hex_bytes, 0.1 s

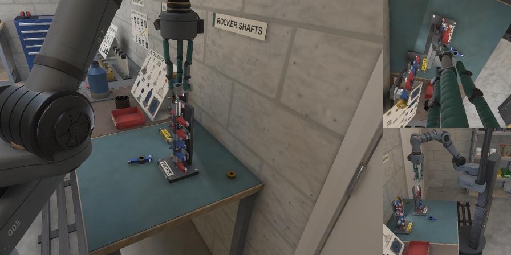R -31 260 694, 0 100 0, -5 0 -100, 34. Base. Camera 608, 2 51 86, 100 -3 0

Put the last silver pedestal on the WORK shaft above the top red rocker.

7F57E881E7D77867C8C7D800800800
